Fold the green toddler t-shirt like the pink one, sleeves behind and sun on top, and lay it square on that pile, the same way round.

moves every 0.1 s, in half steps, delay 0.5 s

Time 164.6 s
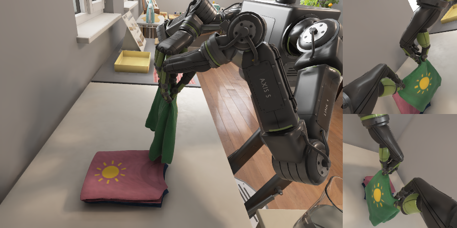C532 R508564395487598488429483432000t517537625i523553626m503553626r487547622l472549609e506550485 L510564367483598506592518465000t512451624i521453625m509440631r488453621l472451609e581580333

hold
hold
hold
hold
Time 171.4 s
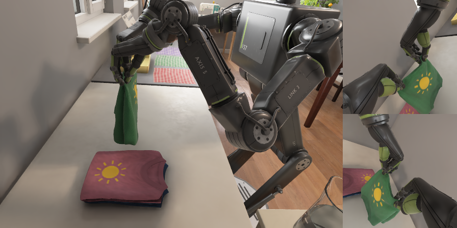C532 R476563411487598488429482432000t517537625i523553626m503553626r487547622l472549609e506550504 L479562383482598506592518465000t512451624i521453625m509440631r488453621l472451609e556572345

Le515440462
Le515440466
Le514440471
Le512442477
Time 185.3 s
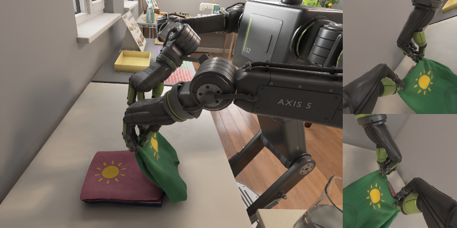C532 R491580366488599489423484438000t517537625i523552626m503553626r487547622l472549609e505542464 L494581339485599506589516458000t512451624i521453625m509440631r488453621l472451609e593530303

L502498504
hold
hold
hold
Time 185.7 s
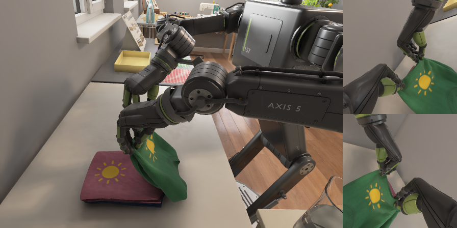C532 R489581366488599490423484438000t517537625i523552626m503553626r487547622l472549609e505543464 L492582338485599506589516458000t512451624i521453625m509440631r488453621l472451609e592531304

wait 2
R497492500e501500498 L496492499e492492501
R492486497501500498500e500484493 L491486496
R489484495 L488482496501502498500
R486486495 L486486495
R485488494 L482486497
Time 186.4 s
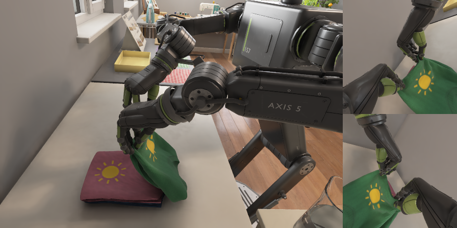C532 R489581366488599490423484438000t517537625i523552626m503553626r487547622l472549609e505543464 L492582339485599506589516458000t512451624i521453625m509440631r488453621l472451609e592531304

R482490494500502500500 L482490497498500499500
R480494498 L480494498
R477500498 L478498496
R475506497501500498500 L475506497498502499500
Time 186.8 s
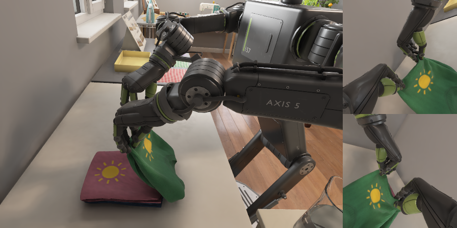C532 R487579365488599490423485438000t517537625i523552626m503553626r487547622l472549609e505540463 L490580337486599507589516457000t512451624i521453625m509440631r488453621l472451609e589529304

R474512496 L472510497
R472514497500502500500 L472512497
R474514498500502500500e503494492 L474512498
R477516501e501486491 L476516500
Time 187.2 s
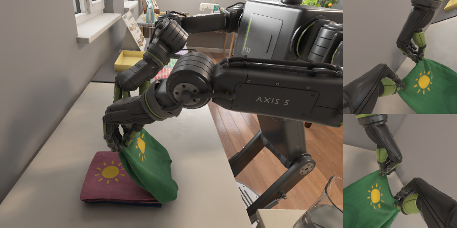C532 R483578364488599491422485439000t517537625i523552626m503553626r487547622l472549609e505540461 L485578336487599506589515457000t512451624i521453624m509440631r488453621l472451609e585529306

R477518501500502500500e504494488 L477520501498502499500
R478522504501502498500e505506489 L479522502
R479528505e505514489 L478526504
R479528505e505518489 L478528504498500499500
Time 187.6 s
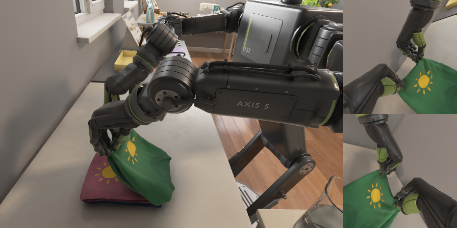C532 R477581362490599491422486439000t517537625i523552626m503553626r487547622l472549609e506540459 L479581335488599506589514456000t512451624i521453624m509440631r488453621l472451609e579531308

R480528503500500500500e505512489 L479526505
R482526504e505512489 L484526505
R484526505500502500500 L485526504
R485526504 L485528504498502499500
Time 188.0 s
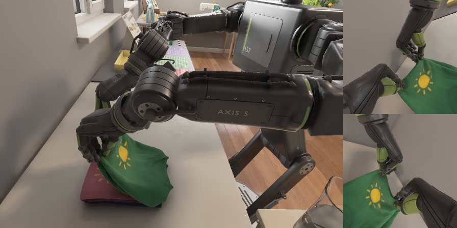C532 R472586362490599493421488440000t517537625i523552626m503553626r487547622l472549609e506540458 L474586334489599506589513455000t512451624i521453624m509440631r488453621l472451609e573534310

R486530505 L485528504
R486528505501500498500 L486526505
R488526506 L486526505
R489524505 L489526505e475510517
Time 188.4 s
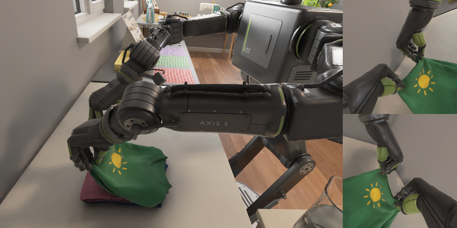C532 R467592362491599493421488440000t517537625i523552626m503553626r487547622l472549609e507543457 L469593335489599506589512455000t512451624i521453624m509440631r488453621l472451609e569537313

R489524505 L491524506e478510516
R492522504 L492520504
R494522505 L494520505498500499500
R494520505 L492518504
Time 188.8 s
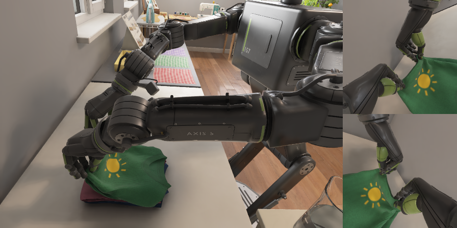C532 R463599363492599494421490440000t517537625i523552626m503553626r487547622l472549609e509546455 L466599335490599505588511454000t512451624i521453624m509440631r488453621l472451609e564541316

R495516504 L492516504
R496516505501502498500 L495514504
R498512503 L498512503
R500506503500500500500
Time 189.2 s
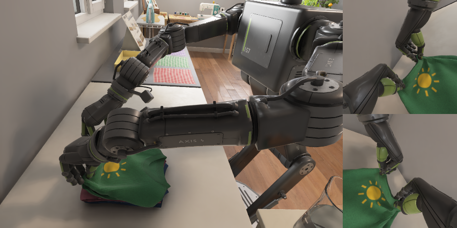C532 R461604363492599494421490440000t517537625i523552626m503553626r487547622l472549609e510549454 L463605335490599505588511454000t512451624i521453624m509440631r488453621l472451609e561543319

L502500504
hold
hold
R501500506 L502498504
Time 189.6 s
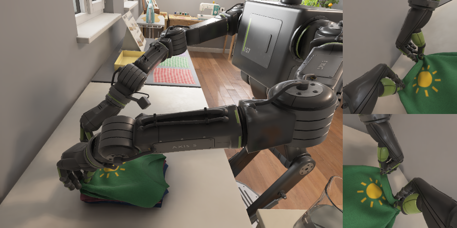C532 R459608363493600494420491441000t517537625i523552626m503553626r487547622l472549609e512551452 L461609335491599505588510454000t512451624i521453624m509440631r488453621l472451609e559546321

R500502507500498500500 L501500506500500497500
R499504509501498498500 L500502507500498497500
R497504510501498498500 L500502507
R499504509 L501502508498498499500
R497506510501498498500 L503504510500498497500
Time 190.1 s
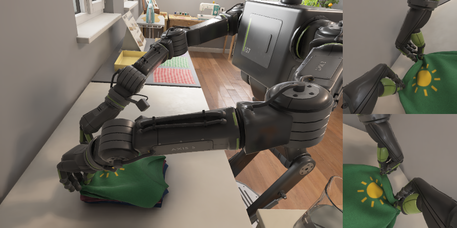C532 R459609363492600494420490441000t517537625i523553626m503553626r487547622l472549609e512551452 L461610335491599504588510454000t512451624i521453624m509440631r488453621l472451609e559546321

R500506510 L501502508498498499500
R500504510502498501500 L501502506498498499500
R500504507502498501500 L501500506
R500502507
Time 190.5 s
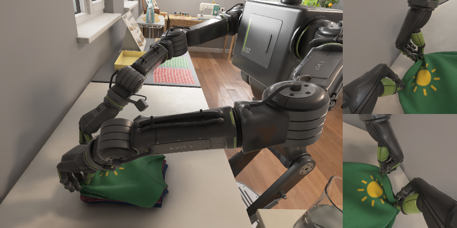C532 R458610364493600495421491439000t517537625i523553626m503553626r487547622l472549609e512552452 L461611336492600504589509455000t512451624i521453624m509440631r488453621l472451609e558546322

hold
hold
hold
Lm496521490
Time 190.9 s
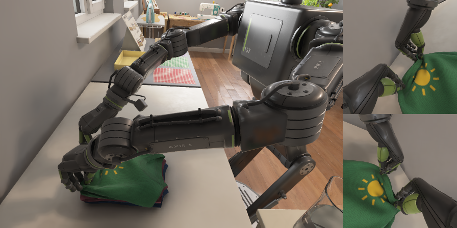C532 R458611365493600495422492438000t517537625i523553626m503553626r487547622l472549609e512552452 L461612337493600503590508457000t512451624i520453624m509440631r488453621l472451609e557546323

R500502507t501526489i497486494m501494496r500504501l499503500 L500498503t506480491i499508497m496518491r499496501l499496500
R498502506t499507496i498501498m501506498r499514501l498513501 L498498503t504503499i500493500m496504495r499486502l498488501
R496500505t498490499i498513500m501513499r499521500l499519501 L496496502t504522502i501481501m498497493r500484500l499481501
R495500506t498485500i499515500m501511499r500516499l501519500 L496496502t505524501i501477501m499494494r500483499l501482500
R495498504t498482500i499515498m500512500r501510499l502511499 L496494502t506524500i501478501m499490496r501490499l502490499
R496494502t498486500i499507499m500506500 L496494502t503518499i500487500m499491499r500493500l502494499
